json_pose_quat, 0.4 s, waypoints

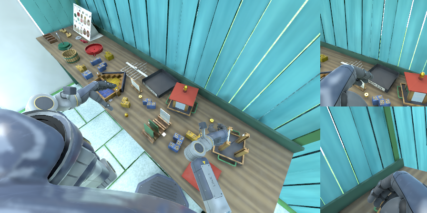R 475 -160 1039, 83 5 -56, 17 -97 17, 17, tips 14 30 124, 21 62 125, 4 62 125, -12 63 122, -28 77 109. L 367 344 1207, 35 -59 -73, -92 -37 -14, 96, tips 15 12 123, 21 -106 124, 4 -106 125, -13 -107 122, -28 -104 102. Base. Head 19 56. Camera 100 24 1651, 53 18 -83, 32 -95 0
{"right": {"position": [0.475, -0.160, 1.039], "rotation": [0.034, 0.876, 0.114, 0.468], "gripper": 0.017, "thumb": [0.014, 0.030, 0.124], "index": [0.021, 0.062, 0.125], "middle": [0.004, 0.062, 0.125], "ring": [-0.012, 0.063, 0.122], "little": [-0.028, 0.077, 0.109]}, "left": {"position": [0.367, 0.344, 1.207], "rotation": [0.147, 0.756, -0.542, 0.336], "gripper": 0.096, "thumb": [0.015, 0.012, 0.123], "index": [0.021, -0.106, 0.124], "middle": [0.004, -0.106, 0.125], "ring": [-0.013, -0.107, 0.122], "little": [-0.028, -0.104, 0.102]}, "base": [0.000, 0.000, 0.000], "head": [0.331, 0.970]}

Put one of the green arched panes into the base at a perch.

{"right": {"position": [0.490, -0.017, 1.019], "rotation": [-0.089, 0.843, 0.274, 0.454], "middle": [0.005, 0.062, 0.125]}, "left": {"position": [0.367, 0.344, 1.206]}, "base": [0.000, 0.000, 0.001]}
